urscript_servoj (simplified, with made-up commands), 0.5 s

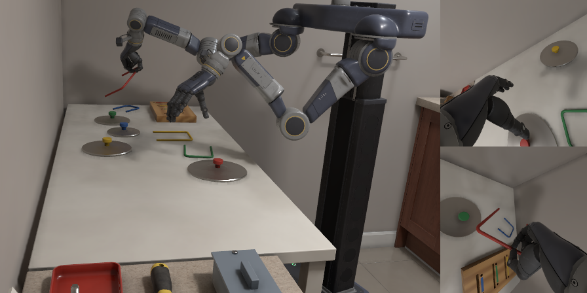R joints 46 80 -43 39 11 -102 27, 510 -604 187, -46 1 -89, 39 -89 -21, 0, tips 18 37 105, 19 53 108, 6 45 62, -10 43 56, -22 42 51. L joints -24 49 -6 84 -13 -99 24, 566 -6 157, 0 0 -100, -100 0 0, 96, tips 15 12 123, 21 -106 124, 4 -106 125, -13 -107 122, -28 -104 102. Torso joints 584. Base. Camera 1180 1227 487, -49 -82 -29, -87 49 7
right: servoj([0.7992, 1.3927, -0.7458, 0.6747, 0.1874, -1.7787, 0.4764])
right: rq_move(255)
right: set_thumb([0.018, 0.037, 0.105])
right: set_index([0.019, 0.053, 0.108])
right: set_middle([0.006, 0.045, 0.062])
right: set_ring([-0.010, 0.043, 0.056])
right: set_little([-0.022, 0.042, 0.051])
left: servoj([-0.4211, 0.8472, -0.1120, 1.4641, -0.2236, -1.7302, 0.4185])
left: rq_move(0)
left: set_thumb([0.015, 0.012, 0.123])
left: set_index([0.021, -0.106, 0.124])
left: set_middle([0.004, -0.106, 0.125])
left: set_ring([-0.013, -0.107, 0.122])
left: set_little([-0.028, -0.104, 0.102])
set_torso([0.584])
set_base([0.000, 0.000, 0.0000])

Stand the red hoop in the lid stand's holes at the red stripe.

right: servoj([0.8290, 1.4781, -0.7951, 0.5458, 0.2632, -1.7746, -0.1053])
right: set_thumb([0.021, 0.053, 0.096])
right: set_index([0.023, 0.036, 0.093])
right: set_ring([-0.010, 0.043, 0.055])
set_base([0.000, 0.000, -0.0003])
